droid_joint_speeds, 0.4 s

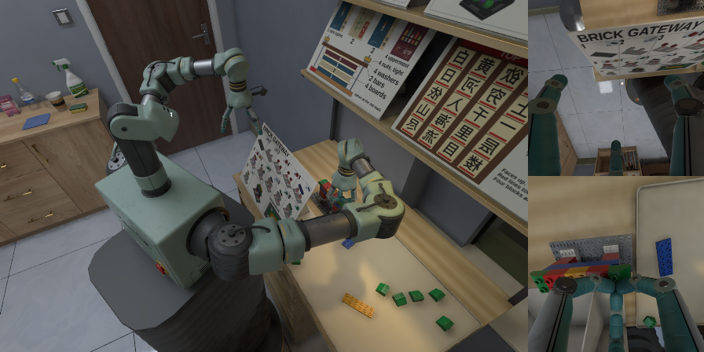R joints 83 37 -91 85 -124 102 -14, 552 -219 109, -3 3 -100, -86 -50 1, 4, tips 0 -10 132, 8 5 132, -9 6 133. L joints 112 37 -93 99 -112 120 -68, 483 181 336, 0 0 -100, 0 -100 0, 142, tips 0 82 147, 71 -41 147, -71 -41 147. Torso joints 368. Base. Camera -127 -508 944, 51 51 -70, 65 -76 -8

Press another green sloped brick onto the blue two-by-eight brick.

[-0.01, 0.00, 0.00, -0.01, 0.00, -0.01, 0.00, 1.00, 0.000, 0.000, 0.000, 0.000, 0.000, 0.000, 0.000, 0.000, 0.000, 0.00, 0.00, 0.00, 0.00, 0.00, 0.00, 0.00, 0.00, 0.000, 0.000, 0.000, 0.000, 0.000, 0.000, 0.000, 0.000, 0.000, 0.000, 0.000, 0.000, 0.000]
